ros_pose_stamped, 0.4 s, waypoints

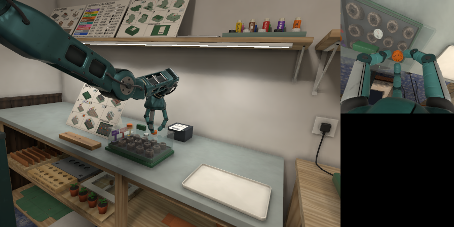R 180 568 141, 0 0 -100, 92 -39 0, 33, tips 0 -25 152, 21 12 153, -22 12 153. Base. Camera 502 -214 421, -30 93 -24, 94 32 7
pose: {position: {x: 0.1803, y: 0.5684, z: 0.1408}, orientation: {x: -0.833, y: -0.554, z: -0.002, w: 0.000}}
gripper: {position: 0.0331}
thumb: {thumb_x: 0.0000, thumb_y: -0.0247, thumb_z: 0.1523}
index: {index_x: 0.0215, index_y: 0.0124, index_z: 0.1525}
middle: {middle_x: -0.0216, middle_y: 0.0125, middle_z: 0.1526}
base: {forward: 0.0000, left: 0.0000, turn_left: 0.000}

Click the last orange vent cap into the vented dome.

pose: {position: {x: 0.1812, y: 0.5682, z: 0.1460}, orientation: {x: -0.835, y: -0.551, z: 0.001, w: -0.003}}
gripper: {position: 0.0103}
thumb: {thumb_x: 0.0000, thumb_y: -0.0167, thumb_z: 0.1508}
index: {index_x: 0.0125, index_y: 0.0074, index_z: 0.1500}
middle: {middle_x: -0.0122, middle_y: 0.0073, middle_z: 0.1501}
